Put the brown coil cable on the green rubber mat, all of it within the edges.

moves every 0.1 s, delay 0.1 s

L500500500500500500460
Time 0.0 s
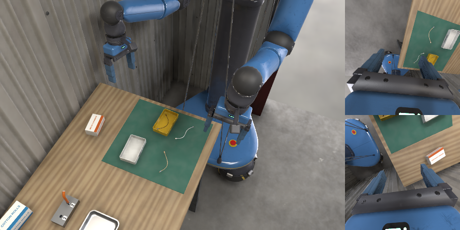C555 R458721451505597475442483420094e509687520 L541712381485599493407488536094e590681449

L496502504499500500460
L491505510497501501460
L484510517494501502500
L479513522491501503460
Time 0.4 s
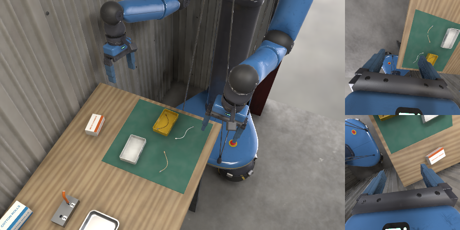C555 R458721451505597476442483420094e509687520 L540713382484598491408488537090e590682451

L475515526488502504460
L473517528486502505460
L473517528485503505467
L474516528485503505500
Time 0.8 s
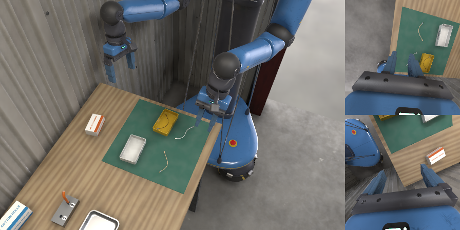C555 R458721451505597475442483420094e509687520 L527721395478593472409491541025e595686464

L474516527485503506500
L474516527485502506500
L474516527485502505500
L474517528485503505500
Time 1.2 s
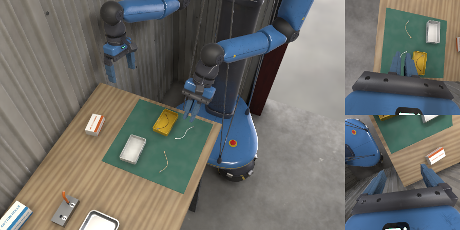C555 R458721451505597476442483420094e509687520 L516728407470582452412494547014e602687473

L473518529486503505500
L473518529487502505500
L476515525490502504500
L482512519493502502500
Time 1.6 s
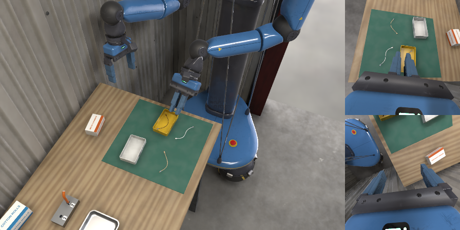C555 R458721451505597476442483420094e509687520 L504736420462568437414499550014e603687475

L489507512496501501500
L495502505
hold
L501500500
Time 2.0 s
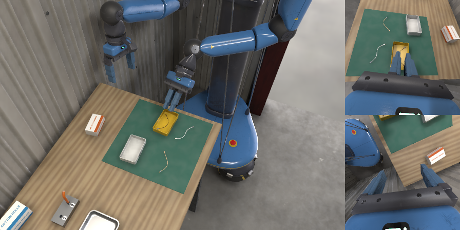C555 R458721451505597475442483420094e509687520 L499738424461564434414500551014e600687475

hold
hold
L496505493
L492510486
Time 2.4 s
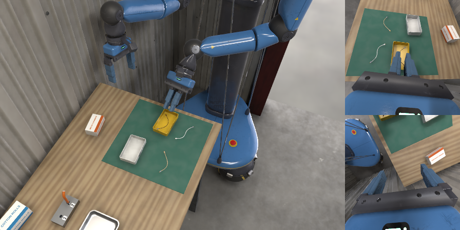C555 R458721451505597475442483420094e509687520 L499739423461565435414500552014e600687475

L489514480
L488517478
L490518482
L493517488
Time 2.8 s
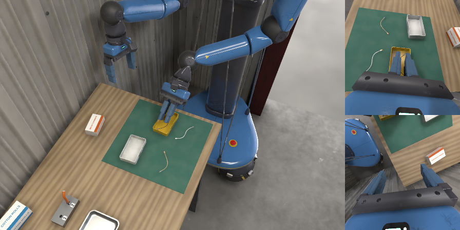C555 R458721451505597475442483420094e509687520 L495746415461565435414500552014e593686473

L496513493
L498508497
L500504499
hold
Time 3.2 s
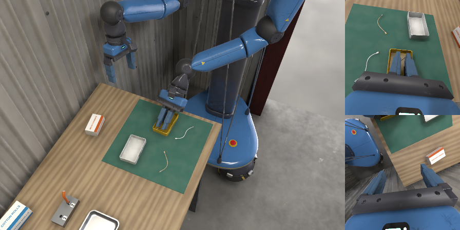C555 R458721451505597475442483420094e509687520 L493751412460564434414500552014e588685471

hold
hold
L501501500
L501501500500500500496
hold
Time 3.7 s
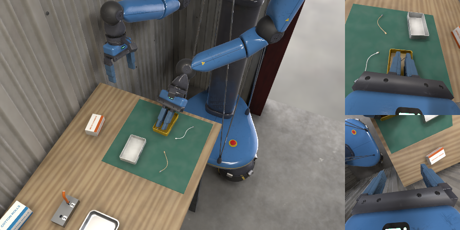C555 R458721451505597475442483420094e509687520 L493751412460564434414500552014e588685471

hold
hold
hold
L500501500501500500497
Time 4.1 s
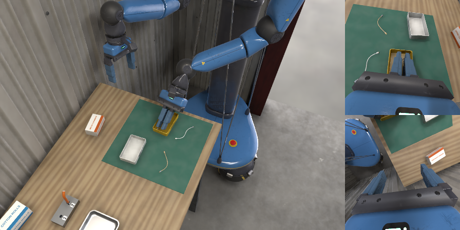C555 R458721451505597475442483420094e509687520 L493750412460564434414500552010e588685471

hold
L501501500500500499497
hold
hold
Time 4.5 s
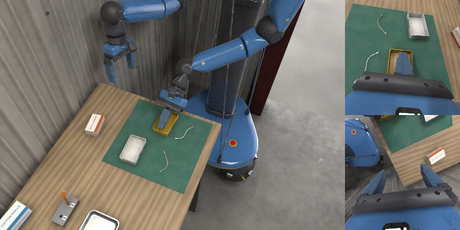C555 R458721451505597475442483420094e509687520 L493750412460564435414500552000e588685471

L501500500
L501493500
L500484501
L500474503
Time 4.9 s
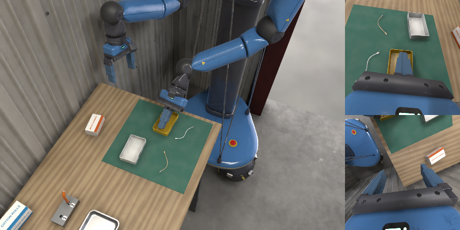C555 R458721451505597475442483420094e509687520 L493749412461564435415500552000e589685471

L501469506
L502466509
L501465510
L501469506
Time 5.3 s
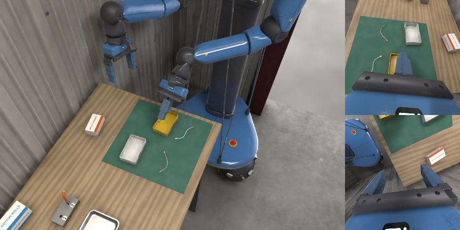C555 R458721451505597475442483420094e509687520 L493736414460565435415500552000e593686473

L500476502
L500487500
hold
L500499500
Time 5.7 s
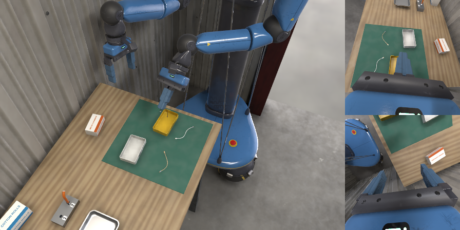C555 R458721451505597475442483420094e509687520 L493726416460565435415500552000e594686473

hold
hold
hold
hold
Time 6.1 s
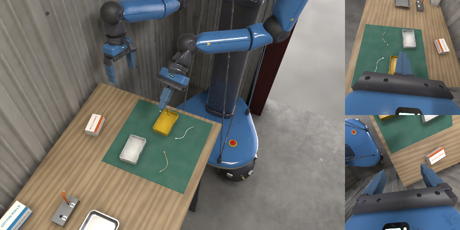C555 R458721451505597475442483420094e509687520 L493726416461564435414500552000e594686473

hold
hold
L500500500
hold
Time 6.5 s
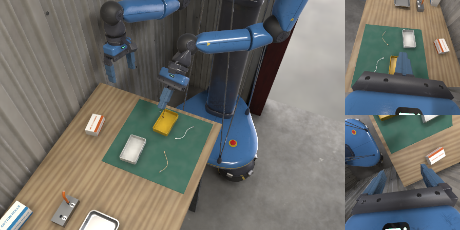C555 R458721451505597475442483420094e509687520 L493726416461564435414500552000e594686473

L500500500
hold
hold
hold
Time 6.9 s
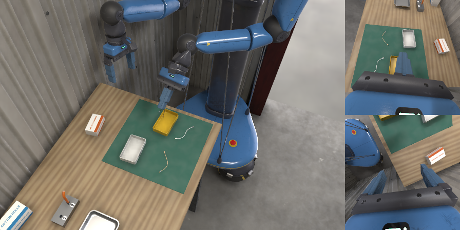C555 R458721451505597475442483420094e509687520 L493726416461564435414500552000e594686473

hold
hold
hold
hold
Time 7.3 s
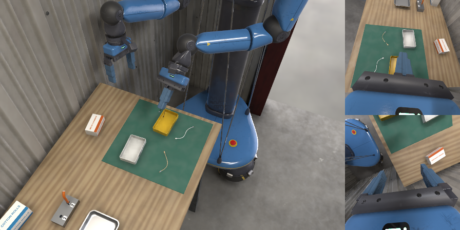C555 R458721451505597475442483420094e509687520 L493726416461564435414500552000e594686473

hold
hold
hold
hold
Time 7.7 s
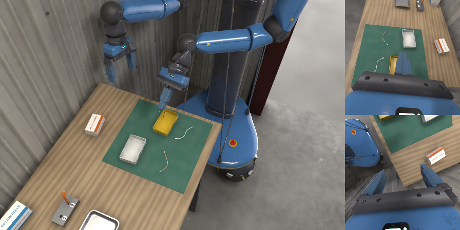C555 R458721451505597475442483420094e509687520 L493726416461564435414500552000e594686473

hold
hold
hold
hold
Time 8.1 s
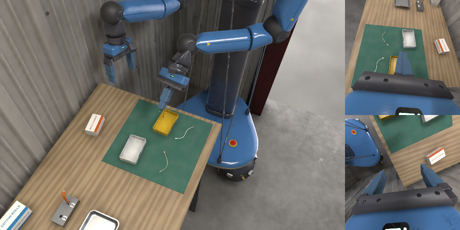C555 R458721451505597475442483420094e509687520 L493726416461564435414500552000e594686473

hold
L505501492
L512503483
L518505474500500501500
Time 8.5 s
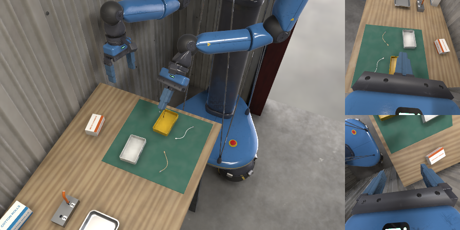C555 R458721451505597475442483420094e509687520 L494726415461564434414500552000e595686473

L521506468
L523506466
L524507465
L520511465
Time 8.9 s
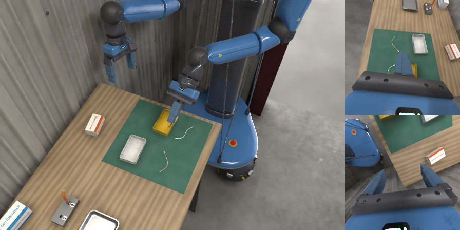C555 R458721451505597475442483420094e509687520 L503729401460564435414500552000e599687473

L516517466499500500500
L509525470
L502531473
L498532476
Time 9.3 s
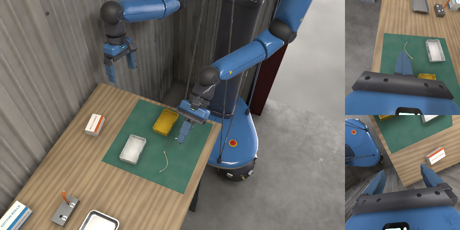C555 R458721451505597475442483420094e509687520 L510737386460564434415500552000e598687470

L497528478
L497520483
L498513488
L499506494
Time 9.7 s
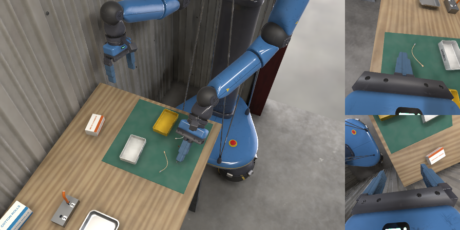C555 R458721451505597475442483420094e509687520 L509749377460564434415500552000e591685463

L500501498
L500499500
hold
hold
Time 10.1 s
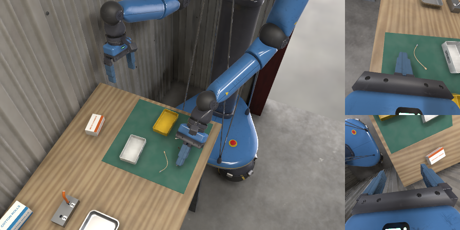C555 R458721451505597475442483420094e509687520 L509751375460564434415500552000e590684462

hold
hold
L500499500500499500520
hold
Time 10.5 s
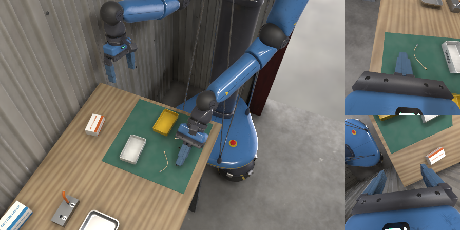C555 R458721451505597475442483420094e509687520 L509751375460564434415500552000e589684462

hold
hold
hold
L501494502
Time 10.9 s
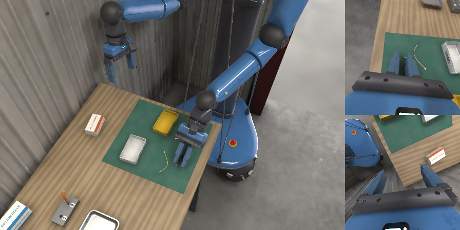C555 R458721451505597475442483420094e509687520 L509750375461564434414500551020e589684462

L502486504500501500540
L505478508
L508472512
L510468516
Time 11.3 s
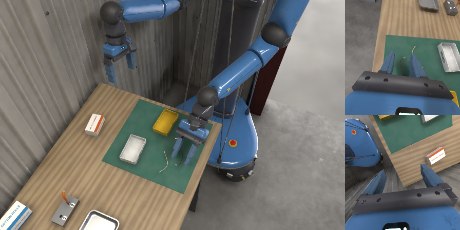C555 R458721451505597476442483420094e509687520 L510745377460564434415500552048e593685465

L512466519
L511469518
L509476515
L505486508
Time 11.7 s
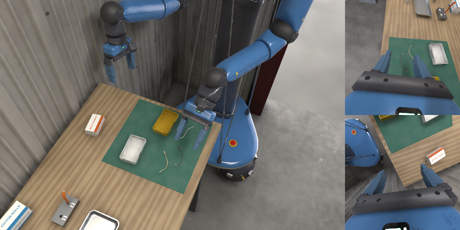C555 R458721451505597475442483420094e509687520 L515730385460564434415500552060e601687472

L502495502
L500499500
hold
hold
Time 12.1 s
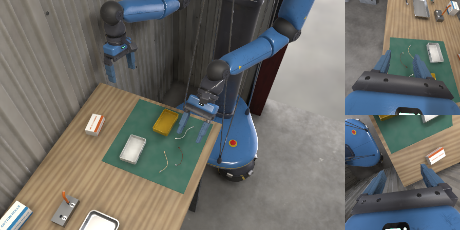C555 R458721451505597475442483420094e509687520 L516727387460564434415500552060e603687474

hold
hold
hold
hold
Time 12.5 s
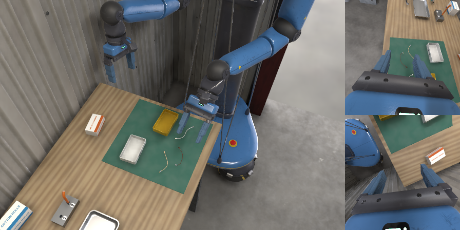C555 R458721451505597475442483420094e509687520 L516727387460564434415500552060e603687474

hold
hold
hold
hold
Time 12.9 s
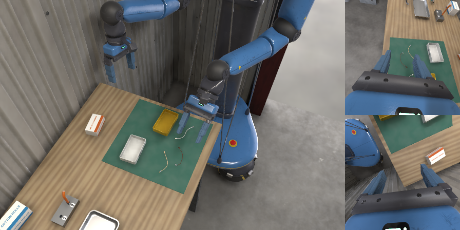C555 R458721451505597475442483420094e509687520 L516727387460564434415500552060e603687474

hold
hold
hold
hold
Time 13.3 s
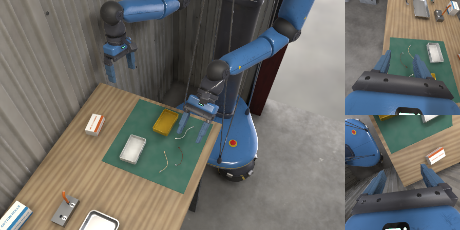C555 R458721451505597475442483420094e509687520 L516727387460564434415500552060e603687474

hold
hold
hold
hold
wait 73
done
